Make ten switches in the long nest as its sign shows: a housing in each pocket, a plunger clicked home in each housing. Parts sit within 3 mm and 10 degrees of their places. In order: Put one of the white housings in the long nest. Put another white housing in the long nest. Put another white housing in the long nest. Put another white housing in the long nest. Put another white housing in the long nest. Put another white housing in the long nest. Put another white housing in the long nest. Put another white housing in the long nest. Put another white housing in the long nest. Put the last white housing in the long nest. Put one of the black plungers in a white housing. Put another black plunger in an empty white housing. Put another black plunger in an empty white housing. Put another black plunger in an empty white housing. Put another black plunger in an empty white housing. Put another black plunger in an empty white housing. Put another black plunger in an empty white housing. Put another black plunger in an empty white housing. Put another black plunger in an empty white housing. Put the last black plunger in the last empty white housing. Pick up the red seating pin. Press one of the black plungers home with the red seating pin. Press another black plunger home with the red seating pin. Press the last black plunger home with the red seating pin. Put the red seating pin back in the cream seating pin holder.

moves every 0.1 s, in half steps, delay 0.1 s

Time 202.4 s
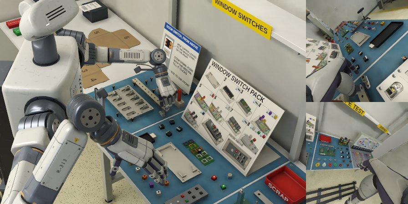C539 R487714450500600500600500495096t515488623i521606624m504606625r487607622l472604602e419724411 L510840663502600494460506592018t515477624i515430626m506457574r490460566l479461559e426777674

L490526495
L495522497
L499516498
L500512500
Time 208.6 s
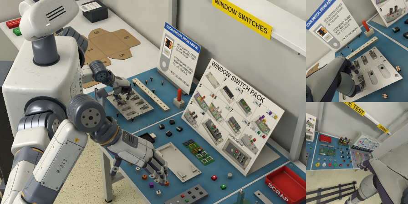C539 R488714450500600500600500495096t515488623i521606624m504606625r487607622l472604602e419724411 L465840678501600500420501440018t515476624i516430625m507456574r490460565l479461559e370785628

L488490465502536499500
L481496445500558497500e450428541
L474500424500578497500e452422539
L470500414502588496500e464432532
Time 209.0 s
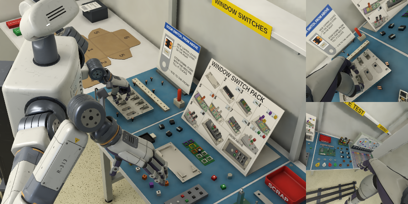C539 R488715450500600500600500495096t515488623i521606624m504606625r487607622l472604602e419724411 L463838672502600500409502459018t515476624i516430625m507456574r490460566l479461560e364777633

L469504410500592494500e476452521
L473506417499586496500e491484505
L482510436499568496500e502510490
L489514457497546497500e507522483
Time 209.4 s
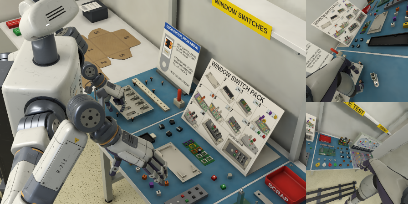C539 R487715450500600500600500495096t515488623i521606624m504606625r487607622l472604602e419724411 L458838657504600500401504510018t515476624i516430625m507456574r490460566l479461560e358767637

L494512478499522498500e506516489
hold
hold
hold
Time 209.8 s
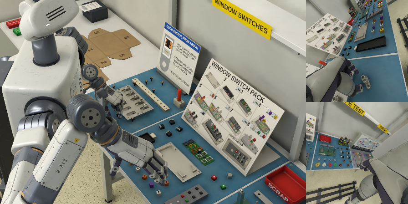C539 R488714450500600500600500495096t515488623i521606624m504606625r487607622l472604602e419723411 L456840650506600498407506537018t515476624i516430625m507456574r490460566l479461560e359770635

L498510494
L495520488498502501500
L495524488
L498522494
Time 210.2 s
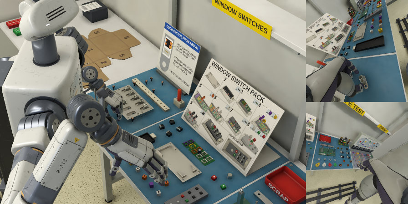C539 R488714450500600500600500495096t515488623i521606624m504606625r487607622l472604602e419723411 L455842648505600498407506537018t515476624i516430625m507456574r490460566l479461560e359770634

L500516497
L500512500
hold
hold
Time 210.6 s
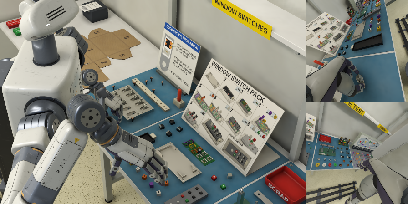C539 R488714450500600500600500495096t515488623i521606624m504606625r487607622l472604602e419723411 L455845648505600497407506538018t515476624i516430625m507456574r490460566l479461560e360772634

hold
Lt500495500i500504500
hold
Lt500495500i500504500
Lt500496500i500505500
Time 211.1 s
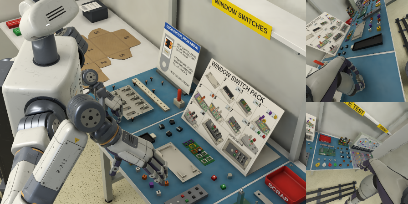C539 R488714450500600500600500495096t515488623i521606624m504606625r487607622l472604602e419724411 L455846648505600497407506538013t515472624i516433625m507456574r490460566l479461560e360772634

Lt500496500
Lt500496500i500505500
Lt500499499i500502499
Lt500495498i500506498m500500498r500500498l500500498
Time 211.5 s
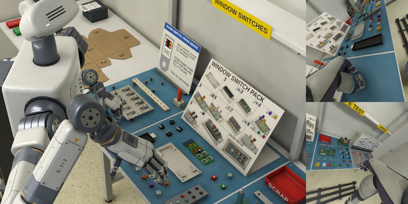C539 R488714450500600500600500495096t515488623i521606624m504606625r487607622l472604602e419724411 L455846648505600497407506538009t515470625i515436626m507456574r490460566l479461560e360772634

L501492502500498500500m500500497r500500497l501500497
L504478505500494500500t500494499
L509462513500482500500i501505499m500500497r500500497l501499497
L518454527500464500500m500500497r500500497
